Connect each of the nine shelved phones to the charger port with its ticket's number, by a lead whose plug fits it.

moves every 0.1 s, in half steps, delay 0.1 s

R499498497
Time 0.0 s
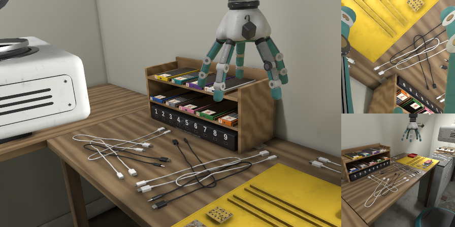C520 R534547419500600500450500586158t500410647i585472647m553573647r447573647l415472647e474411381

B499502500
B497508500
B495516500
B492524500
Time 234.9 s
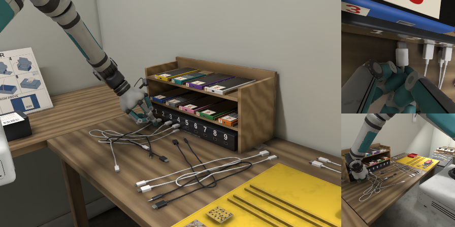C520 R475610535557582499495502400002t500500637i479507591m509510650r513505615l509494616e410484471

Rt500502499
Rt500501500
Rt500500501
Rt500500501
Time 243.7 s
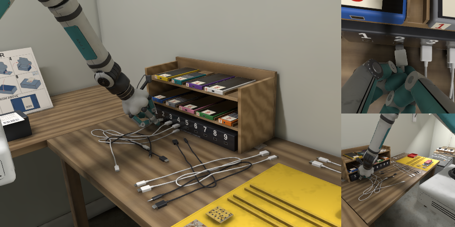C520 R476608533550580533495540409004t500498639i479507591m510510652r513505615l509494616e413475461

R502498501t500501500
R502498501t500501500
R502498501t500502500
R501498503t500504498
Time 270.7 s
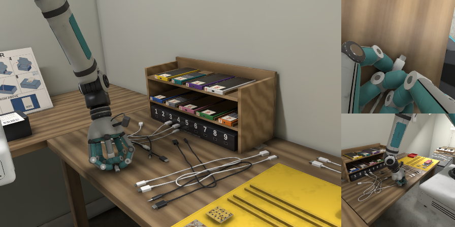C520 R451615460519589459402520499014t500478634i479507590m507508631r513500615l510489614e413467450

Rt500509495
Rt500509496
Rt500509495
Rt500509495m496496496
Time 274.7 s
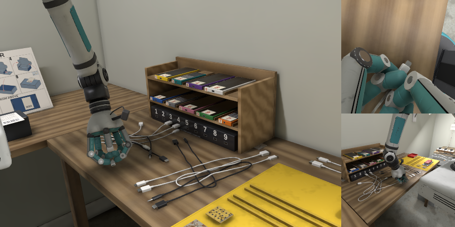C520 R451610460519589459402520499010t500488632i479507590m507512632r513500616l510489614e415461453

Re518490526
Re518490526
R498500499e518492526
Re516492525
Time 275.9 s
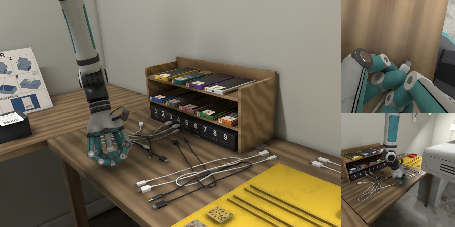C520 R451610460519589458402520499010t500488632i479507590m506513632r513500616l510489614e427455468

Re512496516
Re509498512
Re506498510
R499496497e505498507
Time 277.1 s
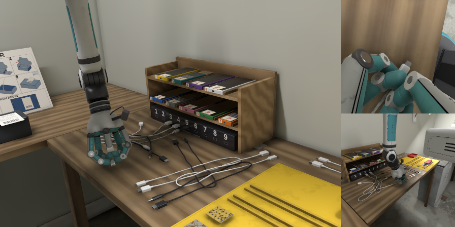C520 R451610460519589459402520499010t500488632i479507590m506513632r513500616l510489614e429454472

R503496504500484500500
R502496508500476500500
R505496512500468500500
R507496513500466500500
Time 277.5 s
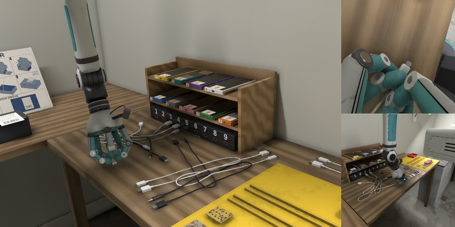C520 R452610462524589462403520484010t500488632i479507590m506513632r513500616l510489614e428453473

R507496513500466500500
R507496513500464500500
R507498513500464500500
R507498513500466500500
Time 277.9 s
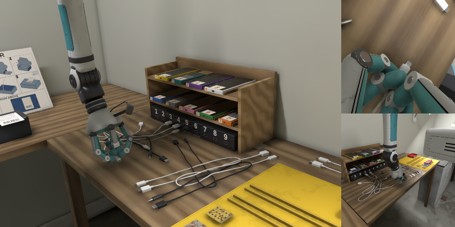C520 R454609465533589469411519459010t500488632i479507590m506513632r513500616l510489614e426452474

R505496512500466500500
R507496513500466500500
R507496513500466500500
R508496511502464501500
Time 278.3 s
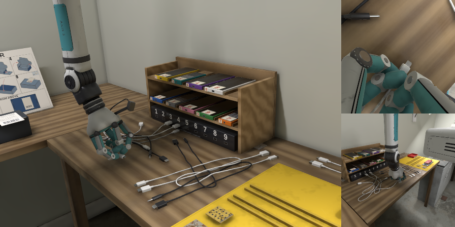C520 R456609469539589477423519440010t500488632i479507590m507513632r513500616l510489614e425452474

R508498511502464501500
R506498515501466498500
R502498517501466498500
R498498520500466500500
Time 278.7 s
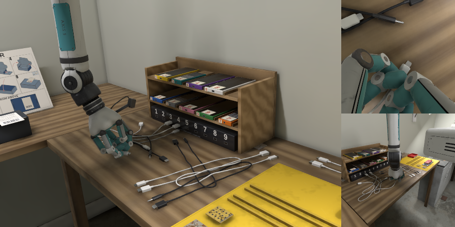C520 R457609473545589490444519419010t500488632i479507590m506513632r513500616l510489614e426451473

R497496521500466500500
R496496523500464500500
R495498525500464500500
R495500525502466501500
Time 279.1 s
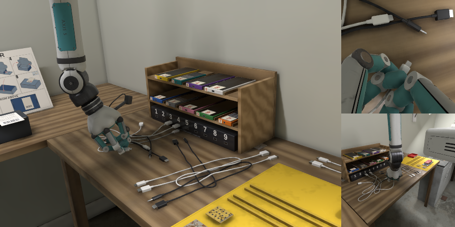C520 R457609479546589502468518407010t500488632i479507590m506513632r513500616l510489614e426451473

R495500525502466501500
R496498523500466500500
R496496523500464500500
R495498525503464499500
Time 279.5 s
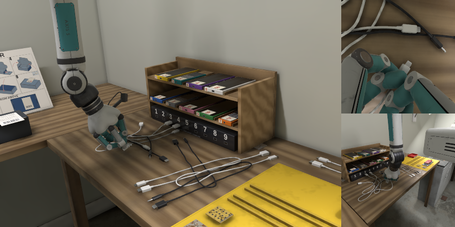C520 R456609485543589513493518402010t500488632i479507590m506513632r513500616l510489614e427451473

R496498523503466499500
R498498524500466500500
R499498527500466500500
R497498530502466501500
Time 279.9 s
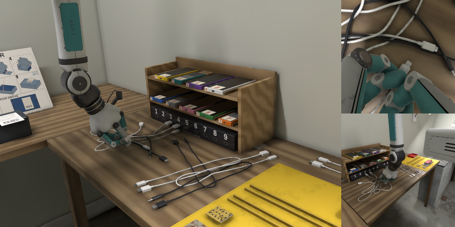C520 R455609492538589525520518404010t500488632i479507590m507513632r513500616l510489614e428451472

R497498537502468501500
R500498550500474500500
R501498560500478500500
R504498566502480501500
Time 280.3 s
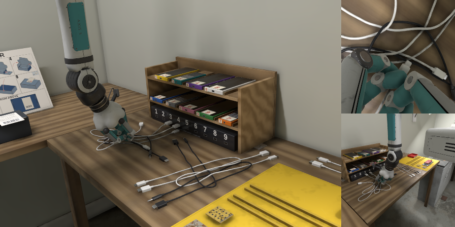C520 R455609502532589533540518410010t500488632i479507590m507513632r513500616l510489614e428452472

R511498566502484501500
R527500558
R541502550500500500500
R550504546500506500500
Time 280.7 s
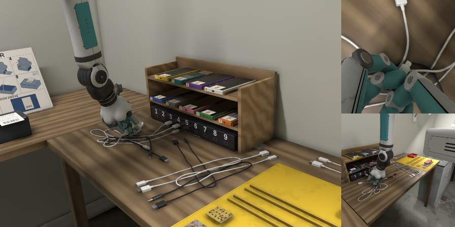C520 R458609515528589536548519414010t500488632i479507590m507513632r513500616l510489614e427454474

R554504544500508500500
R543504533500508500500
R530500524
R515498511503502499500
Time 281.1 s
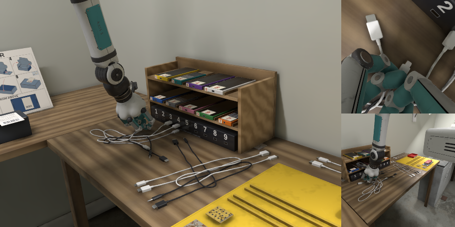C520 R469611525530589534544518412010t500488632i479507590m507513632r513500616l510489614e430459475

hold
hold
hold
R505506503498500499500
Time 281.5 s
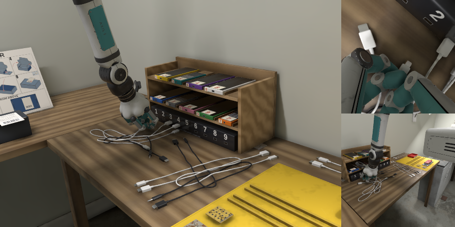C520 R470611526530589534543519412010t500488632i479507590m507513632r513500616l510489614e430460475

R509512505
R506514501
R502510497500498500500
R499504497
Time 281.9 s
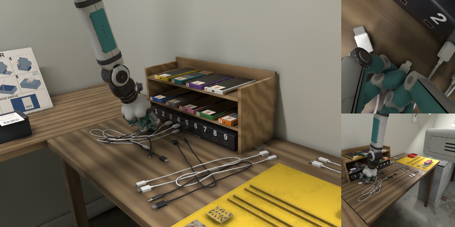C520 R472613527531589533543518412010t500489632i479507590m507513632r513500616l510489614e430462475

hold
hold
hold
Rt500503498i501500502m498496497r500498499l501502499
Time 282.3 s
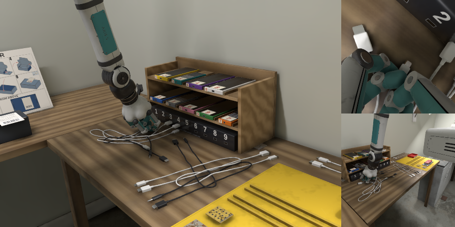C520 R472614527530589534544518412010t500488632i479507590m506513632r513500616l510489614e431463475

hold
hold
Rl501502499
Rt500503497
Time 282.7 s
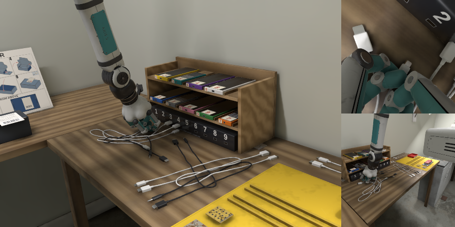C520 R472614527530589534544518412010t500488632i479507590m507513632r513500616l510489615e431463475

Rt500502498m499498498
hold
hold
Rr500498499
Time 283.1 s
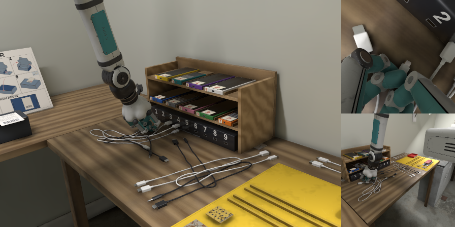C520 R472614527530589534544518412010t500488632i479507590m507513633r513500616l510489615e431463475

Rt500499500m501498500
Rm502501501
Rt500499500m502501501
Rt500499500m502501501
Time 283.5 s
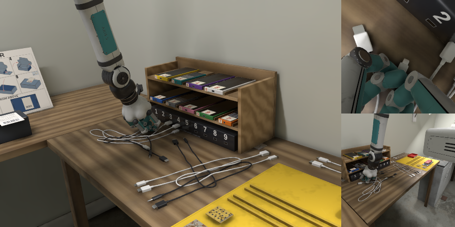C520 R472614527530589534544518412012t500487632i479507591m509513633r513501617l510488615e431463475

Rt500499500m502501501
Rt500499500l501502499
Rt500499500m501501501
Rt500499500m501501501
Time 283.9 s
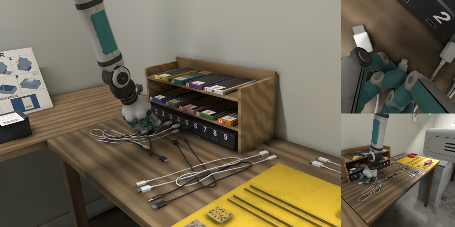C520 R472614527530589534544518412014t500486633i480507591m510514634r513501617l510488615e431463475

Rm501501501
Rt500499500i500500502m501501501
Rt500499500m501501501
Rm501502501
Rt500499500
R499496497t500487504m510514508r497486485l505513486
R497480496t500479505m512517508r497485483l506515484
R497464494t500481505m512517508
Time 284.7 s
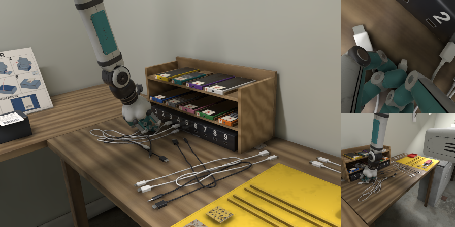C520 R472613527530589534544518412024t500477635i479507591m515520639r513500616l510489615e430462475

R492450489t500489502m508511505r498486483
R487446486m502503504
R490462490i501499503m499498503
Rm497496501
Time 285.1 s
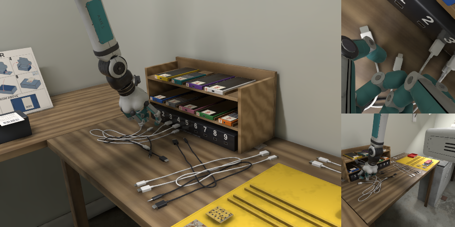C520 R470604525530589534544518412045t500462638i479507590m525534646r513500616l511489614e428454473

hold
hold
R495496497496494500500t500499501
R489492496492486498500
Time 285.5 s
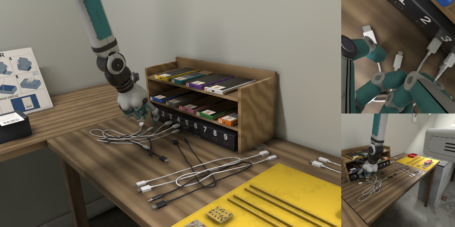C520 R470603525530589534544518412043t500462638i479507590m522530647r513500616l511489614e428452472

R485490498489478499500
R480490498487472499500
R480488498486468501500t500499501
R481488496487468502500
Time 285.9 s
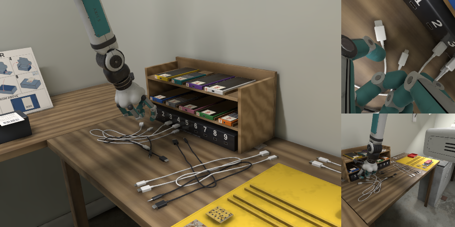C520 R466601525526592531557511419043t500461639i479507590m522530647r513500616l511489614e427450472

R481488496487468502500
R479488497489468503500t500499501
R480488498491468504500
R480488498491468504500t500499501
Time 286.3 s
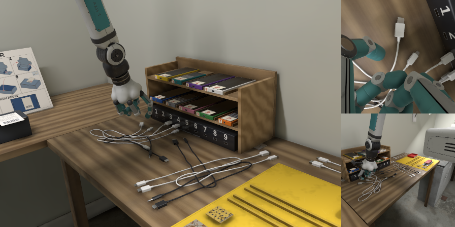C520 R462599525518595527576504435044t500460640i479507590m522530647r513500616l511489614e425448472

R480488498494468503500t500499501
R479488497495468504500t500499501
R480488496498468508500t500498502
R481490496500468509500
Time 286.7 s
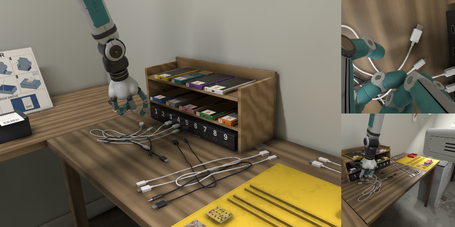C520 R457597525509597525589503455045t500459642i479507590m522530647r513500616l511489614e425446471

R484492496503474506500t500498502
R489494496506482506500t500498501
R495494497t500497501
Rt500497501
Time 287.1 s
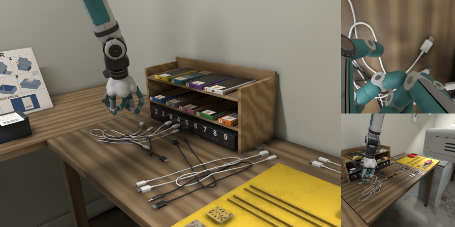C520 R453596525498596527596509473046t500456644i479507590m522530647r513500616l511489614e426445469

Rt500497502
hold
Rt500506497i512496529m503504498r491495497l492509511
Rt500512491i563480561m501501494r474520516l435492538
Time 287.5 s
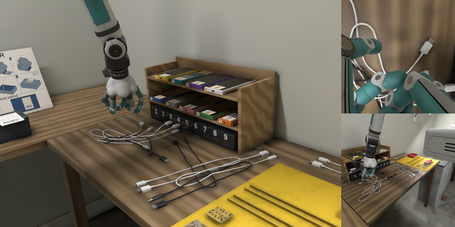C520 R453595525498596527596509474049t500453646i479507591m522530647r512500616l510489614e426445469

Rt500494500i626459542m498498490r472524516l377474513
Rt500485505i629459517m496494488
Rt500487506m498498494
Rt500499502m498497496
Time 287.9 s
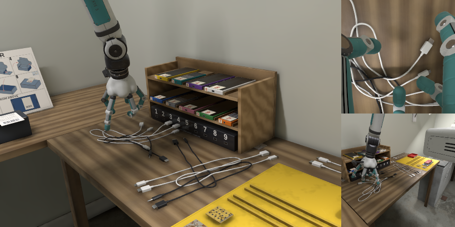C520 R453595525498596527596509474060t500447646i603467638m519527634r485523633l394466635e426445469

Rt500497500m498498498r498501500
Rt500501500l498499498
Rt500503500
Rt500498500r499500500
Rt500495500
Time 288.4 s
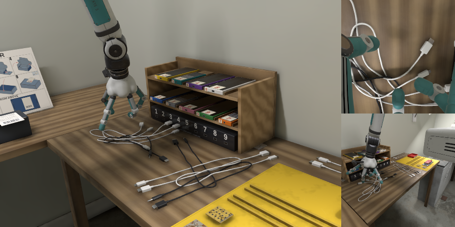C520 R453595525498596527596509474058t500449647i611464631m518525633r483524633l387464629e426445469

Rt500493500
Rt500495500
Rt500496500
Rt500496501i501500499m497496498r503496498l502500502
Rt500488500i502499498m500499500r500501500l500499500
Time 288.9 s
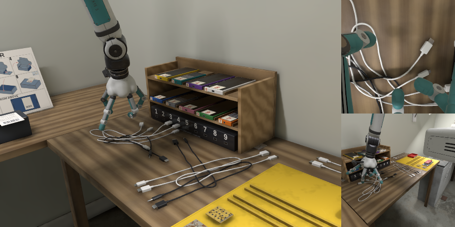C520 R453595525498596527596509474063t500441647i611464631m518525633r482524633l387464629e426445469

Rt500493500r500501500
Rt500499499
Rt500507499
Rt500507500l500501500
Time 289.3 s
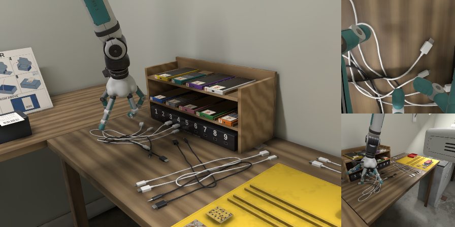C520 R453595525498596527596509474067t500435647i613463629m517524632r483524632l387463629e426445469

Rt500505500
Rt500506500
Rt500505500
hold
Rt500501500
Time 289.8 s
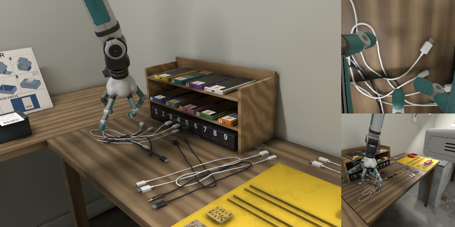C520 R453595525498596527596509474061t500444646i613463629m517524632r483524632l387464629e426445469

Rt500499500
Rt500498500
Rt500497500
Rt500497501i499500501m497496498r503495498l501500501
Rt500516498i497501503m491489492r508488492l505501504
Rt500487500m501501500r499501500l501500501
Rt500488500i501500499l499500499
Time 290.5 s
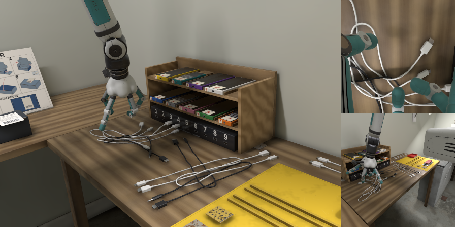C520 R453595525498596527596509474047t500449646i611464631m513518629r487517629l390464631e426445469

Rt500488500
Rt500503499
Rt500504500r499501501
Rt500501500
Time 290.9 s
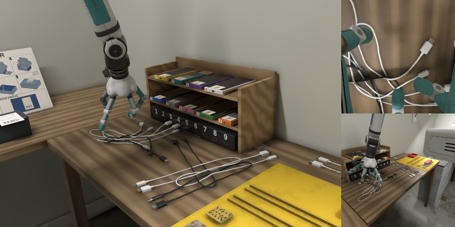C520 R453595525498596527596509474065t500437646i611464631m518524632r483524632l388464629e426445469

Rt500501500
Rt500504500
Rt500505500
hold
Rt500503500
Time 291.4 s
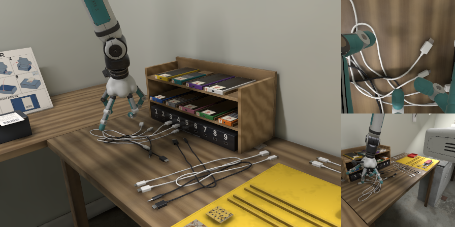C520 R453595525498596527596509474062t500443647i611464631m518524632r482524633l388464629e426445469

hold
Rt500501500
Rt500499500
hold
Rt500498500
hold
Rt500504500i500500499m495494496r505493496l502500502
Rt500522496i498501502m490486490r511486489l505501504
Rt500536489i495502504m486482485r514481484l506502505
Rt500483500i504499496m504506504r496506504l498499498
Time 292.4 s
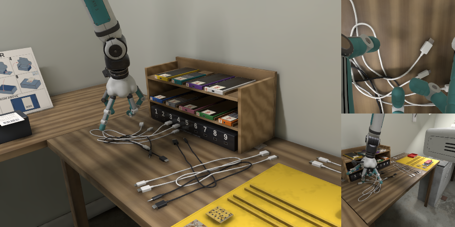C520 R453595525498596527596509474039t500456645i609465633m511515626r489515626l390464632e426445469

Rt500473504
Rt500474504
Rt500493500
Rt500496500
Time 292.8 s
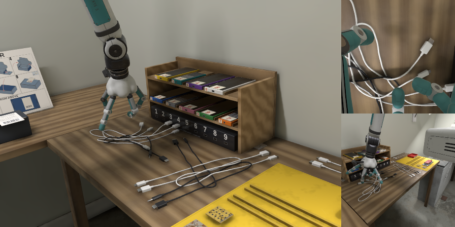C520 R453595525498596527596509474063t500438647i612464629m517523632r484523632l388463629e426445469

Rt500495500
Rt500495500
Rt500501500
Rt500505500
Rt500508500
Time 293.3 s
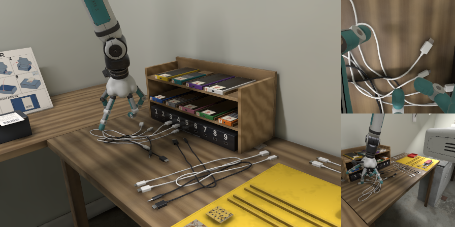C520 R453595525498596527596509474067t500436647i613464629m518524632r483524633l387463629e426445469

Rt500508500
Rt500507500
Rt500505500
hold
Rt500501500
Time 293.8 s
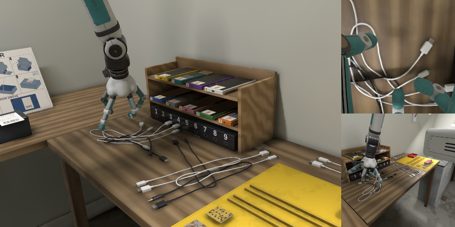C520 R453595525498596527596509474061t500444647i613464629m518524632r483524633l387463629e426445469

Rt500498500
Rt500497500
Rt500496500
Rt500493500i499500501m498497498r502497498l500500501
Rt500513499i496501504m492489493r508489493l504502504
Rt500532492i494502505m488483486r512483486l506502505
Rt500537489i494502505m488484487r512484486l508503507
